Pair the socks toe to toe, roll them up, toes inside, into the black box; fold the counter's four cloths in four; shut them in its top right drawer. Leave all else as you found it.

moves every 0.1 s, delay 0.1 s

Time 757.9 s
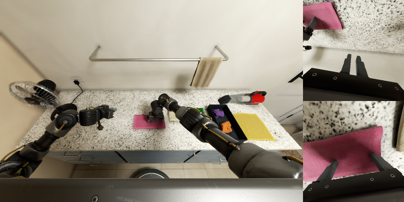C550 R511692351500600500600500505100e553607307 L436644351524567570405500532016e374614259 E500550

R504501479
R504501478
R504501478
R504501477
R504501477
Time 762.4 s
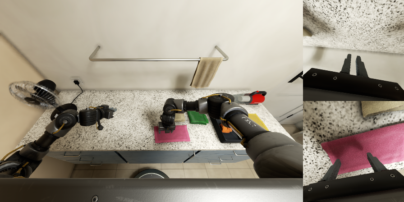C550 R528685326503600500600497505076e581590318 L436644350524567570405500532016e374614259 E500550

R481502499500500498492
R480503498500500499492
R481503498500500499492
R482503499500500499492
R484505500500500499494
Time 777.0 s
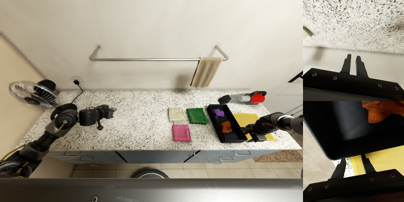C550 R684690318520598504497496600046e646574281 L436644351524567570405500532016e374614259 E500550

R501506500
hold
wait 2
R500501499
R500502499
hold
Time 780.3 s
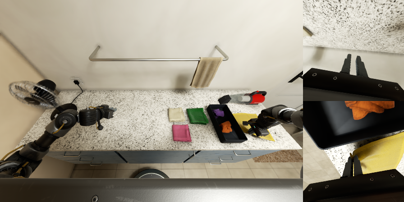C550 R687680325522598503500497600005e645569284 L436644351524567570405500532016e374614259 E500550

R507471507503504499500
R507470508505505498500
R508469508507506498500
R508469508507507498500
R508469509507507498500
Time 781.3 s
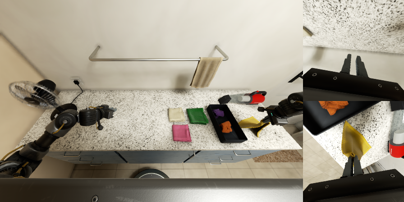C550 R694649333529594517517477596005e654551272 L436644350524567570405500532016e374614259 E500550

R506477507505504498500
R506478506505504498500
R505479506505504499500
R505482504504504499500
R503489503
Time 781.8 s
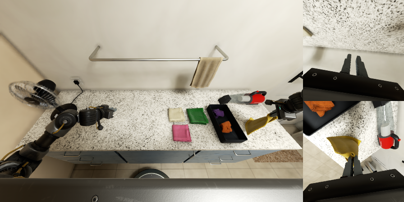C550 R697637336533592524524468591005e656547267 L436644350524567570405500532016e374614259 E500550

hold
hold
hold
R500499500501501500500
hold
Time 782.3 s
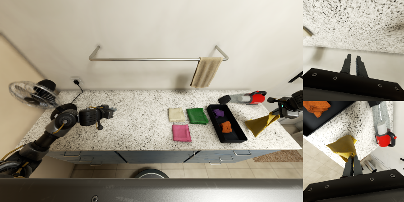C550 R698634337534591525526466590005e657546267 L436644350524567570405500532016e374614259 E500550

hold
R500500500
hold
hold
hold
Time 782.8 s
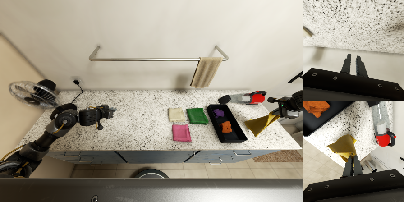C550 R698634337534591525527465590005e657546266 L436644351524567570405500532016e374614259 E500550

hold
hold
hold
hold
hold
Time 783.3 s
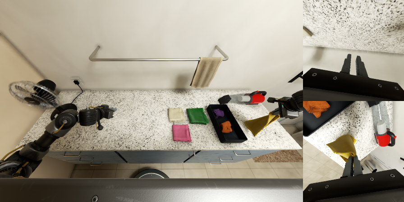C550 R698634337534591525527465590005e657546266 L436644351524567570405500532016e374614259 E500550

hold
hold
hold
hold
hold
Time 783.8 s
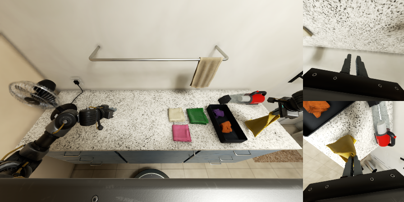C550 R698634337534591525527465590005e657546266 L436644351524567570405500532016e374614259 E500550

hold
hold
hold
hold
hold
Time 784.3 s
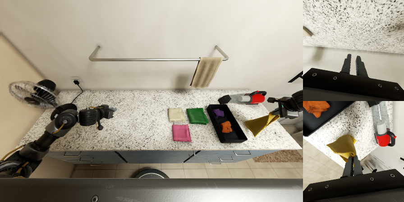C550 R698634337534591525527465590005e657546266 L436644350524567570405500532016e374614259 E500550

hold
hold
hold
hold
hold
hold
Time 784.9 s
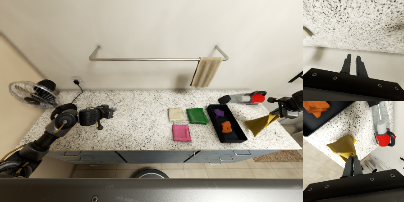C550 R698634337534591525527465590005e657546266 L436644350524567570405500532016e374614259 E500550

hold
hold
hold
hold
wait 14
R498490500502501500500
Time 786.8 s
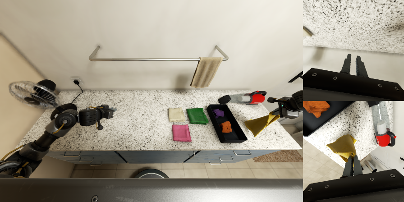C550 R698634337534591525527465590005e657546266 L436644350524567570405500532016e374614259 E500550

R497480501505502499500
R496475501506503500500
R496475501507503500500
R497475501507503500500
R497475501506503500500
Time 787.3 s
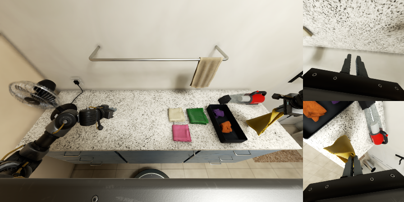C550 R697625338535588531530458586005e659545259 L436644351524567570405500532016e374614259 E500550

R497474502506503500500
R497474502507503500500
R496474501507503499500
R496473501507503499500
R496472501507503500500
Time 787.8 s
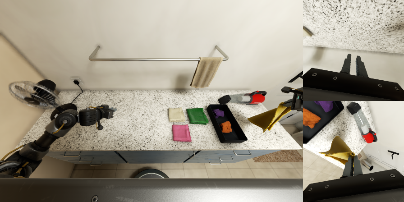C550 R695611338537584540534448578005e661545251 L436644350524567570405500532016e374614259 E500550

R496472502507503500500
R497471502507504500500
R496470502507504500500
R496469502508504499500
R494470502508503500500
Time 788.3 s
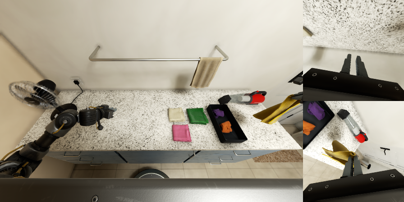C550 R693596339540578548538439569005e662545246 L436644350524567570405500532016e374614259 E500550

R484481501507502503500
R472491502506502507500
R466497503505501509500
R464498503504500509500
R463498503505500509500
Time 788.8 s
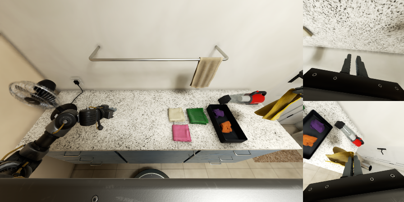C550 R683587340536575555546434559005e662546243 L436644351524567570405500532016e374614259 E500550

R463498503505501510500
R462498502505501510500
R462497503505500510500
R461497503505500510500
R460497503505500511500
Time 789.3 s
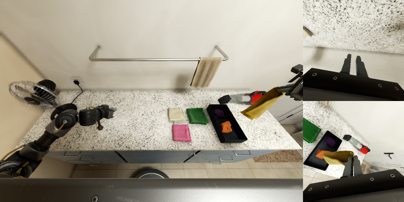C550 R663586342524575562558438553005e662546242 L436644351524567570405500532016e374614259 E500550

R460496503506501511500
R460496503506501511500
R460497503505500511500
R460497503505500510500
R459498504504500510500e499491508 Le500499500
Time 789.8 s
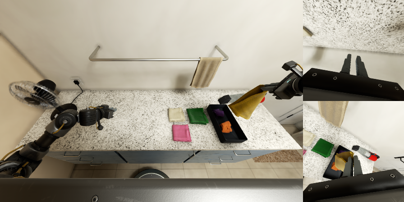C550 R642584343511572569570445546004e662545243 L436644351524567570405500532016e374614259 E500550

R459499505501500510500e498487514
R457500507500500510500e496483519
R458504507498500510500e495484522
R459502508498500509500
R459503507497500509500
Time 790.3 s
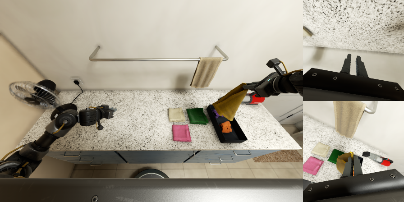C550 R620584346499571570579457545004e661539251 L436644351524567570405500532016e374614259 E500550

R460502507498500509500
R461502507498500509500
R461502507498500509500
R462502506498500509500
R462502506498500509500e488488523
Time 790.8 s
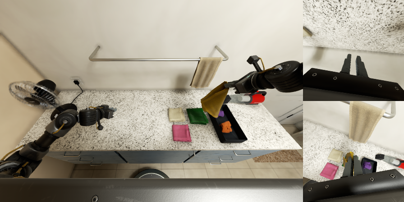C550 R597586350486573567585474546004e654530268 L436644351524567570405500532016e374614259 E500550

R462501507498500509500
R463501507498500508500
R463502506498499508500
R464502506498499508500
R466502506498500508500
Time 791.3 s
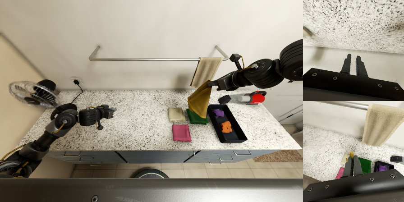C550 R578587353476573564587487547004e648526279 L436644350524567570405500532016e374613259 E500550

R467502506498500507500e484494522
R467503506498500506500e482493523
R469504506497501505500
R469505505497501505500
R470505505497500504500
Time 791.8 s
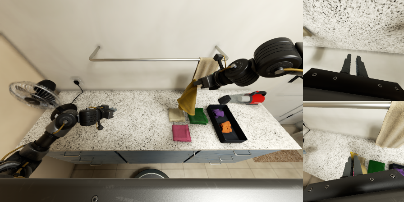C550 R561589356468573561588500547004e639524291 L436644351524567570405500532016e374614259 E500550

R471505505497500504500
R472505505497501504500
R473505505497501504500
R473505505498500503500e480498517
R474504505498500503500
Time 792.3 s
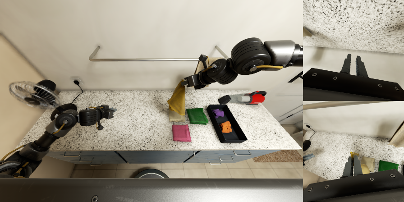C550 R545592359464574557589509545004e628523302 L436644350524567570405500532016e374614259 E500550

R475504505497501503500
R475504504497501504500
R475504504498500504500
R476504504498500503500
R476504505497501503500
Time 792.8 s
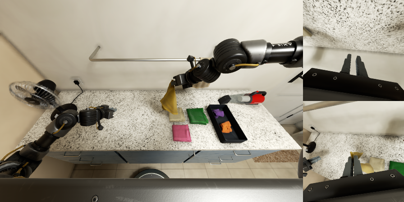C550 R532594361460574554588516544004e618524310 L436644350524567570405500532016e374614259 E500550

R476504504497501503500
R476504504498500503500e482502510
R479504504498500503500e485502508
R487502502e490501505
hold
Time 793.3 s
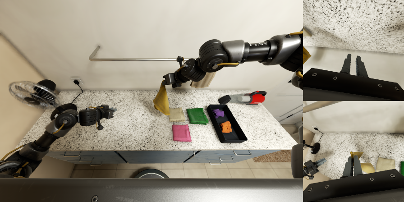C550 R519596364457574551588522543004e608525316 L437644350524567570405500532016e374614259 E500550

R500499500
R501499500500500501500
hold
hold
hold
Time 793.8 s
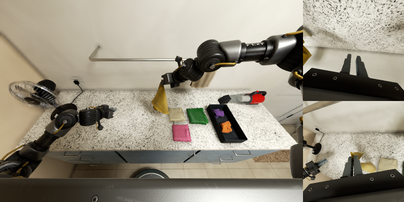C550 R518596364456574551587523542004e607525317 L436644351524567570405500532016e374613259 E500550

hold
hold
hold
hold
hold
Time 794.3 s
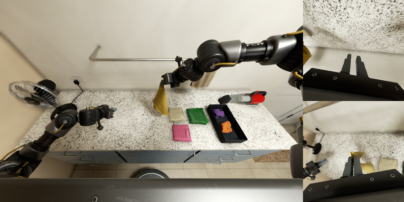C550 R518596364456574551587523542004e607525317 L436644351524567570405500532016e374613259 E500550

hold
hold
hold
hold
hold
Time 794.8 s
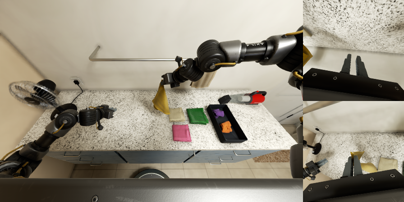C550 R518596364456574551587523542004e607525317 L436644350524567570405500532016e374613259 E500550

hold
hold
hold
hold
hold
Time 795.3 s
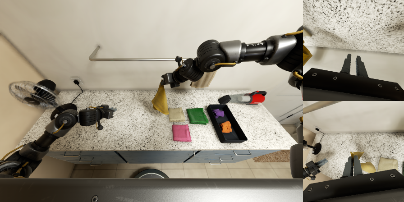C550 R518596364456574551587523542004e607525317 L436644350524567570405500532016e374613259 E500550

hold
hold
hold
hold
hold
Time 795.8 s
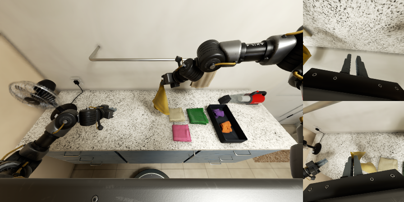C550 R518596364456574551587523542004e607525317 L436644350524567570405500532016e374613259 E500550

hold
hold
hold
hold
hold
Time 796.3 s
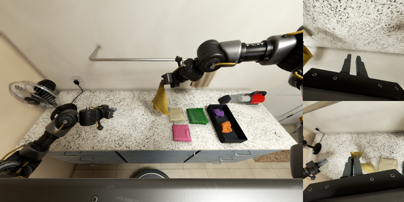C550 R518596364456574551587523542004e607525317 L436644350524567570405500532016e374613259 E500550

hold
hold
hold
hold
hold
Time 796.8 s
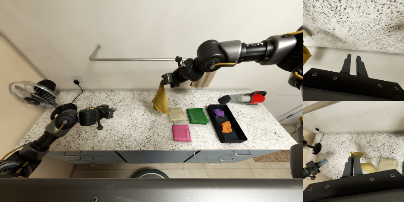C550 R518596364456574551587523542004e607525317 L436644350524567570405500532016e374613259 E500550

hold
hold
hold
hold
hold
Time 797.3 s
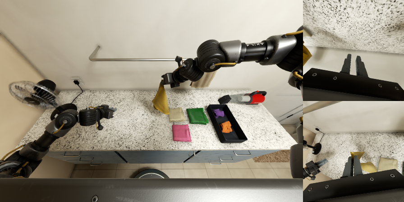C550 R518596364456574551587523542004e607525317 L436644350524567570405500532016e374613259 E500550

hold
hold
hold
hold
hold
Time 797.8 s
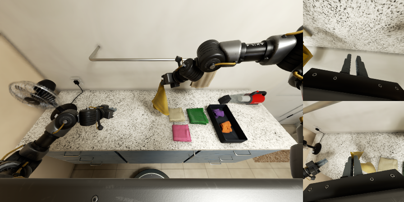C550 R518596364456574551587523542004e607525317 L436644350524567570405500532016e374613259 E500550

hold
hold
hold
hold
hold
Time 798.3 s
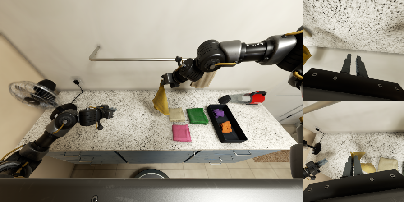C550 R518596364456574551587523542004e607525317 L436644350524567570405500532016e374613259 E500550

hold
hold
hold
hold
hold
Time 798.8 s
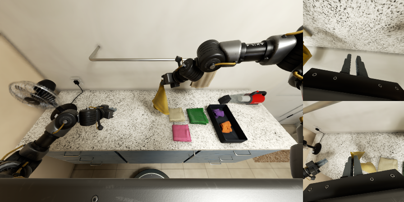C550 R518596364456574551587523542004e607525317 L436644350524567570405500532016e374613259 E500550

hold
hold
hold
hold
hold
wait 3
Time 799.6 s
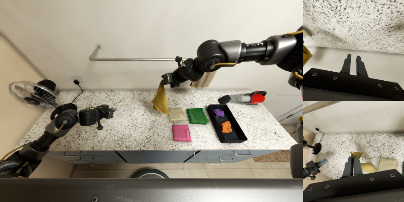C550 R518596364456574551587523542004e607525317 L436644350524567570405500532016e374613259 E500550

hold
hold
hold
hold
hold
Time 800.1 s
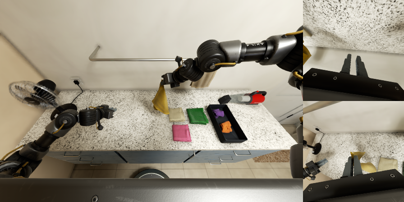C550 R518596364456574551587523542004e607525317 L436644350524567570405500532016e374613259 E500550

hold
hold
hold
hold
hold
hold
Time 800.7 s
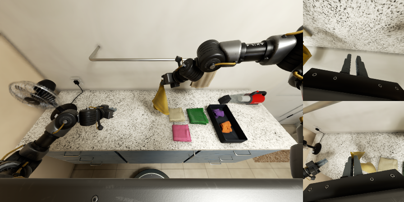C550 R518596364456574551587523542004e607525317 L436644350524567570405500532016e374613259 E500550

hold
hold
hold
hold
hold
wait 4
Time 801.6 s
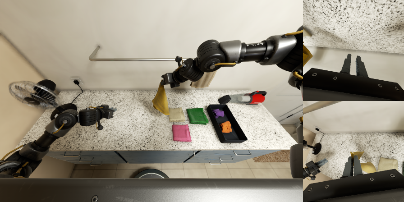C550 R518596364456574551587523542004e607525317 L436644350524567570405500532016e374613259 E500550

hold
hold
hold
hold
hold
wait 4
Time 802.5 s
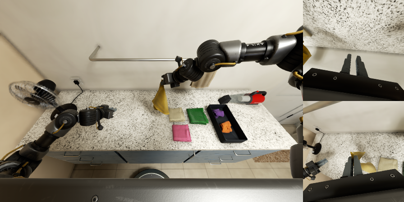C550 R518596364456574551587523542004e607525317 L436644350524567570405500532016e374613259 E500550

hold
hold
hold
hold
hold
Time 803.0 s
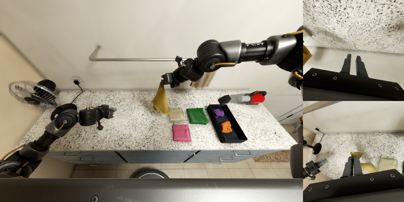C550 R518596364456574551587523542004e607525317 L436644350524567570405500532016e374613259 E500550

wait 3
R499500499500497500500 L504499499501503499514
R498500499500493500500 L509498498502505498500
R499499499500491500500 L511498498503506498500
R500499499500491501500 L512498498503507498500
R499500498500491501500 L512498498502507497500
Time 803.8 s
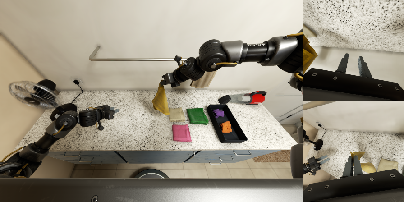C550 R517596364451574546583523551004e609526316 L440643350530565570408501539030e374614258 E500550

R498501498500490500500 L512498498502507497500
R498500498500490500500 L513499498503507497500
R498500498500490500500 L513498498503507497500
R498499498500489500500 L514498497503508497500
R498499498500488500500 L515497497503508497500
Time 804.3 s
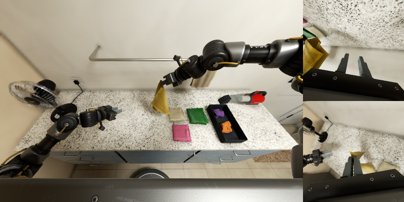C550 R517596363444574537573523565004e612529315 L447642349542560568414504551030e375616256 E500550

R499500498500488500500 L516498497503509496500
R499500498500488500500 L516498497503509496500
R498500498500487500500 L516498496503509497500
R498500497500486500500 L517497496503509497500
R498500497500486500500 L517497496504510496500
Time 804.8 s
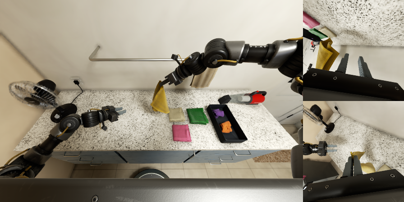C550 R516596362437574523556523580004e612530315 L455641347557553563423505564030e376617256 E500550

R499500498500486500500e496498502 L517497496504510496500
R499500498500486500500 L517498496503510496500
R498499497500486501500 L517497497503510496500
R498500497500487500500 L517498496503510496500
R499500498500487500500 L517497495504510496500
